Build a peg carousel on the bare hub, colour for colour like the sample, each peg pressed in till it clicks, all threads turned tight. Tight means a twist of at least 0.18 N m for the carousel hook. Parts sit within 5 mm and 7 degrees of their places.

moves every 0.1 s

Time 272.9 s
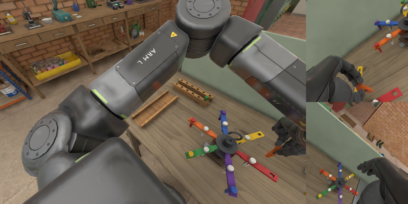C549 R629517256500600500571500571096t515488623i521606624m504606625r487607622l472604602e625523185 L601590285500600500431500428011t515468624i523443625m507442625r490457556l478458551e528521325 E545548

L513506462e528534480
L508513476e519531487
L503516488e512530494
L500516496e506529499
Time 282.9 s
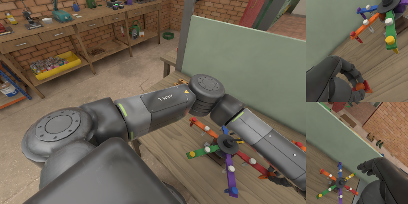C549 R630517256500600500571500571096t515488623i521606624m504606625r487607622l472604602e626523185 L606617276496600506432502426010t515468624i524442625m506443624r490457556l478459551e540562316 E545548

Lt502478492i498507497
hold
L497514500
L496502501496500500500
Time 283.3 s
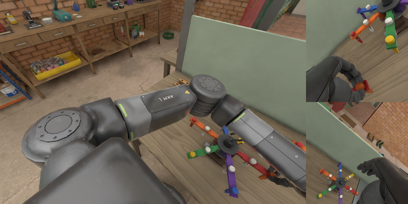C549 R630517256500600500571500571096t515488623i521606624m504606625r487607622l472604602e625524185 L606617275496600506432501426010t515467624i523442624m506442624r490457556l478459551e540562315 E545548

L495489503495500497500
L495484503496500497500
L496483503
L497488501
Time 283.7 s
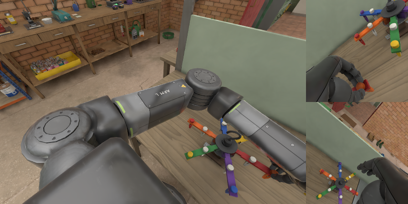C549 R629517256500600500571500571096t515488623i521606624m504606625r487607622l472604602e624523185 L604612276499600501432500426010t515466624i523441625m507441625r490457556l478459551e537560319 E545548

hold
Lt502480493i499509497m499511495
hold
L499496500
hold
L500500499
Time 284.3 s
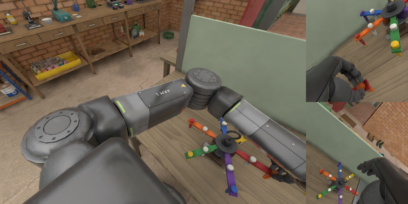C549 R629517256500600500571500571096t515488623i521606624m504606625r487607622l472604602e624523185 L603612276499600501432500426010t515466624i524441625m506442625r490457556l478459551e537559319 E545548

L500505498t501485495i498507498m500508496
L500505498t500495499i499502500m500503499
L499504499t500501500i500499500m500499500
Lt500501500i500499500m500498500
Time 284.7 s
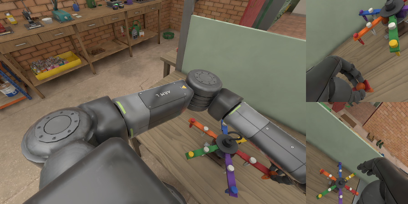C549 R629517256500600500571500571096t515488623i521606624m504606625r487607622l472604602e625523185 L604614275499600501432500426012t515468625i524441625m506441625r490457556l478459551e538560319 E545548

L499498500t500501500i500498500m500498500
L498489501t500501500i500497500m500497500
L497481504t500505500i500494500m500493500r500501501l500501501e499494503
L494479519500499500500i500494500m500493500r500500503l500501504e492493513
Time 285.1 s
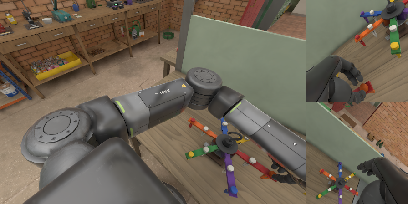C549 R629517256500600500571500571096t515488623i521606624m504606625r487607622l472604602e624523185 L604610276499600501432500426019t515470625i524437625m506437625r490457556l478459551e537559319 E545548

L490481534500498500500r500501504l500501503
L488487546500497500500i500498500r500503504l501501506
L487494551500497500500r500503504
L486498553500497500500r500502504l501501504
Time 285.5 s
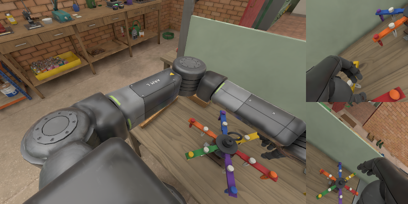C549 R629518256500600500571500571096t515488623i521606624m504606625r487607622l472604602e625524185 L600605294499600501435500424026t515474625i524433625m506432625r490460562l478461558e528556332 E545548

L485500553500496500500r500500502
L486501552500496500500r500500502e469503526
L486501552500497500500
L486502553500496500500r500499501
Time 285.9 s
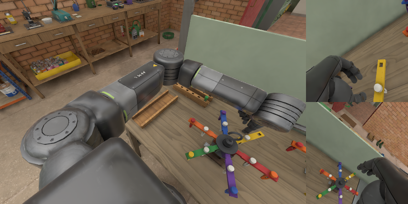C549 R630517256500600500571500571096t515488623i521606624m504606625r487607622l472604602e625523184 L594605317499600500439500421027t515474625i524433625m506432625r490461565l479461559e514556343 E545548

L486502553500496499500r500499501
L486503553500496499500r500499501
L486503552500497500500
L486504553500497500500
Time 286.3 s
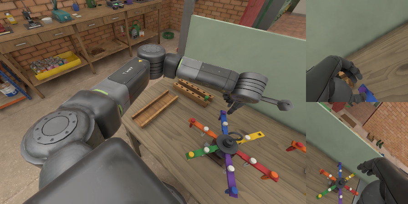C549 R630517256500600500571500571096t515488623i521606624m504606625r487607622l472604602e625523184 L589606339499600500444500417027t515474625i524433625m506432625r490460566l479461559e501555350 E545548

L486505553500496499500
L486507553500496499500
L487508551500497500500
L487511547500497500500
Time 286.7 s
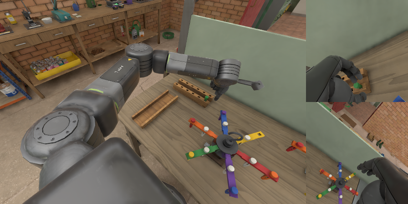C549 R630517256500600500571500571096t515488623i521606624m504606625r487607622l472604602e625523184 L583610362499600499448499415027t515474625i524433625m506432625r490460566l479461559e492556354 E545548

L489514538500497499500
L493517524
L496517511
L499510502
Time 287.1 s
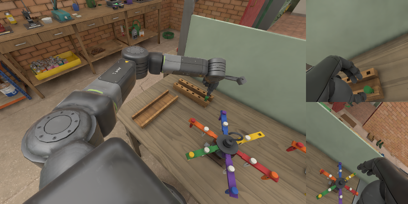C549 R630517256500600500571500571096t515488623i521606624m504606625r487607622l472604602e625523184 L580617374500600499450499413027t515474625i524433625m506432625r490460566l479461559e488559354 E545548

hold
hold
hold
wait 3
L500498499
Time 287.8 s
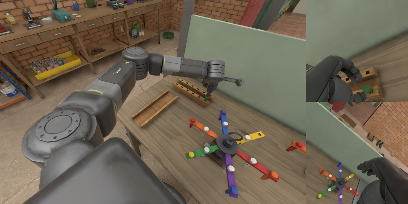C549 R630517256500600500571500571096t515488623i521606624m504606625r487607622l472604602e625523184 L580618374500600499450500413027t515474625i524433625m506432625r490460566l479461559e488560354 E545548

hold
L499499499
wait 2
L498506499
L498512498
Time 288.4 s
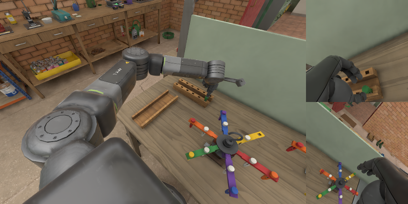C549 R630517256500600500571500571096t515488623i521606624m504606625r487607622l472604602e625523184 L580619373500600499450500413027t515474625i524433625m506432625r490460566l479461559e488560354 E545548

L499514499
L499512499t500496500i500503500m500503500
L498509499t500494500i500505500m500505500
L499504500t500494500i500505500m500505500
